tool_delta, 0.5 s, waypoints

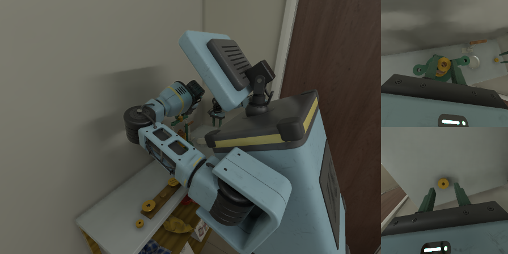R 194 580 1242, -2 100 0, -76 -1 65, 46. L -67 333 851, -38 76 53, 82 1 58, 30. Base. Camera 636, -1 43 90, 100 3 0

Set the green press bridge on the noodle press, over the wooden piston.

R500500500 L490500513500500500493 B500500500
